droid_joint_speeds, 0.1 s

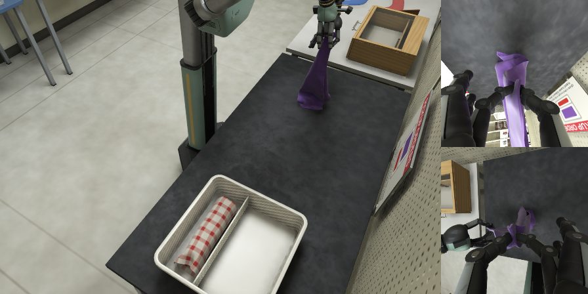R joints 129 12 -108 104 -56 18 -84, 517 76 415, 25 26 -93, 8 -96 -25, 2, tips 0 -11 143, 23 78 145, 0 8 144, -23 77 145. L joints 99 71 -104 118 -56 12 -41, 493 236 251, 16 -48 -86, 99 3 17, 0, tips 0 10 146, 23 -77 145, 0 -7 148, -23 -78 145. Torso joints 824. Base. Camera 756 -1247 1147, -33 56 -76, 86 51 0

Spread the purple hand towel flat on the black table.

[0.04, 0.26, -0.03, 0.12, -0.11, -0.14, 0.50, 1.00, 0.000, 0.000, 0.000, 0.000, 0.000, 0.000, 0.000, 0.000, 0.000, 0.000, 0.000, 0.000, 0.50, -0.30, -0.15, 0.15, -0.16, -0.28, 0.62, 1.00, 0.000, 0.000, 0.000, 0.000, 0.000, 0.000, 0.000, 0.000, 0.000, 0.000, 0.000, 0.000, 0.010, 0.000, 0.000, 0.00]
